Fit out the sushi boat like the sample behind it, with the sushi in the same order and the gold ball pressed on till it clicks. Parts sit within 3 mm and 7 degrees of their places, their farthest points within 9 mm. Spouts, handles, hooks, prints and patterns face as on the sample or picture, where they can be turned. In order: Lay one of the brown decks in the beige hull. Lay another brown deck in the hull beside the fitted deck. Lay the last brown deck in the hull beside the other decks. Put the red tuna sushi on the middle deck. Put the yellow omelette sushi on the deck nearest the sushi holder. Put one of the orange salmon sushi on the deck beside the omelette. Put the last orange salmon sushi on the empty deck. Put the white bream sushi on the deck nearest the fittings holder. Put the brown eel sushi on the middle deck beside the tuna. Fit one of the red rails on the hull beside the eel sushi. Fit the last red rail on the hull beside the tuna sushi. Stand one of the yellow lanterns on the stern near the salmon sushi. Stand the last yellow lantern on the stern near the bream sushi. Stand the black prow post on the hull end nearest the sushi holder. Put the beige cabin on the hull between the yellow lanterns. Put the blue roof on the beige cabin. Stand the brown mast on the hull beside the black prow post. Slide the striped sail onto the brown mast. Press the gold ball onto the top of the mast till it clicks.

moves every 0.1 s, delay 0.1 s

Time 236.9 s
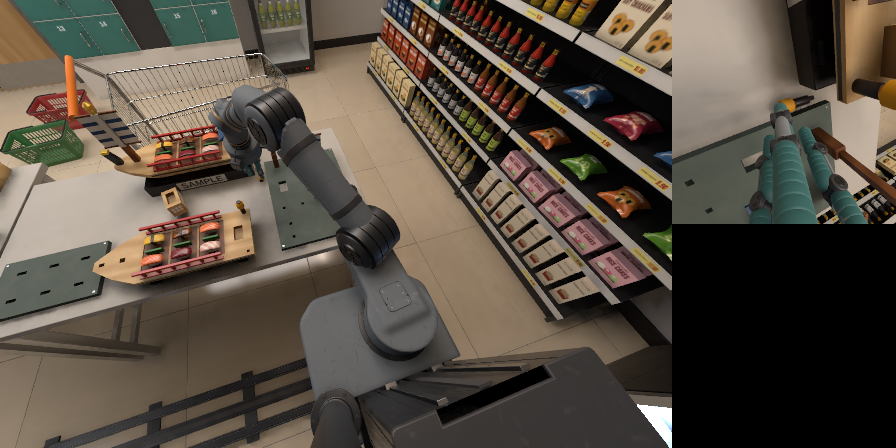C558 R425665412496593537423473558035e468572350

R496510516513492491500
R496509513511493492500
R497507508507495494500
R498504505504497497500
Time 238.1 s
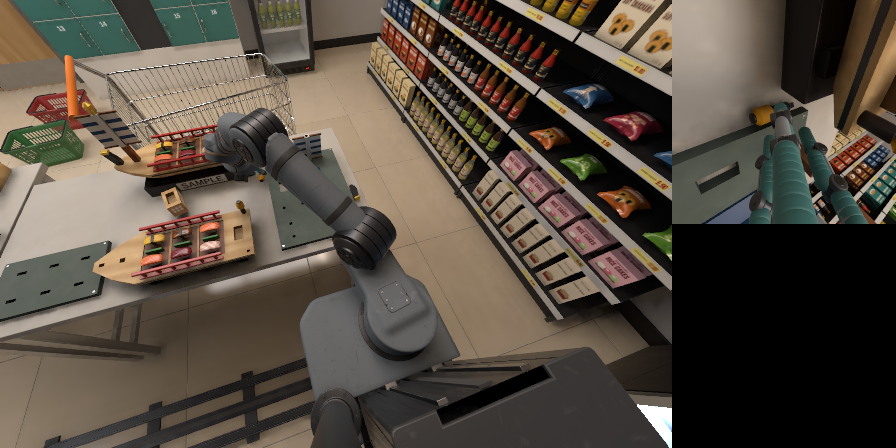C558 R424673419502582557415472544035e461579348

R496506499501500500500
R495502499
R495501500
R496503500
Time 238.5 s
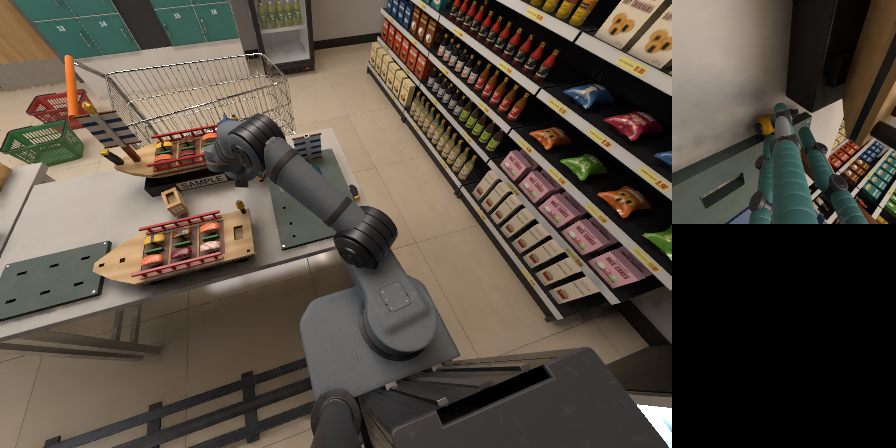C558 R422675418502581559415471543035e460581348

R498506500
R499507500
R500507500
R500506500
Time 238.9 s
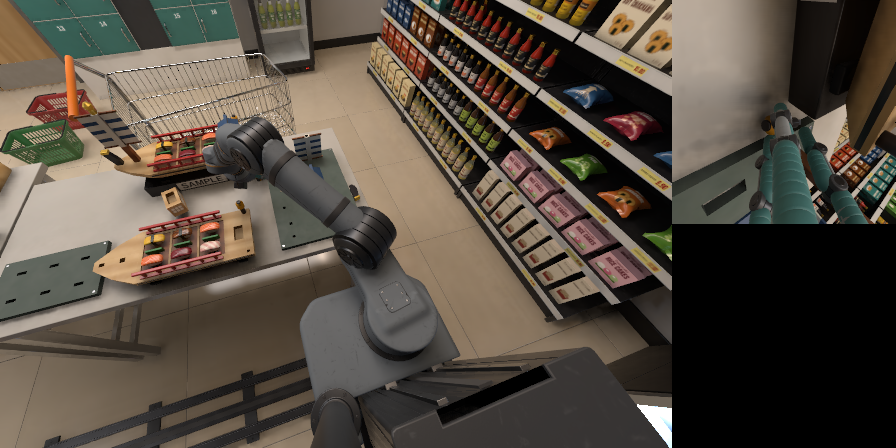C558 R421677418502581559415471543035e459583348

R500504500
hold
hold
R500500500500500500465
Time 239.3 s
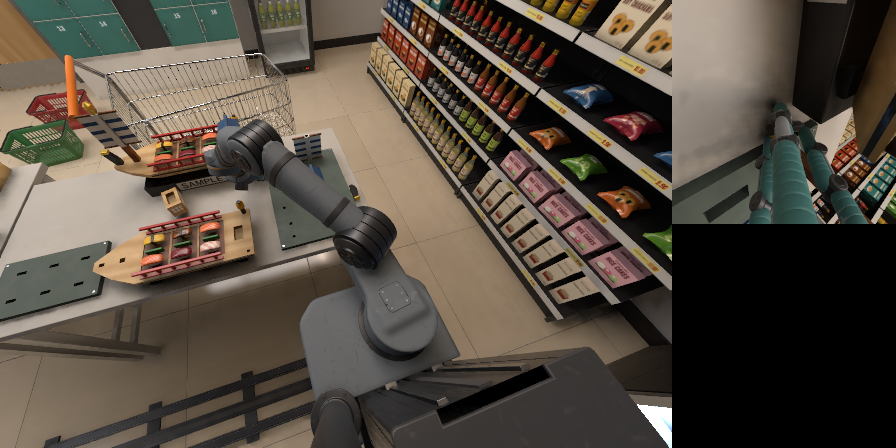C558 R421679418502581559415471543035e458584348

hold
hold
hold
hold
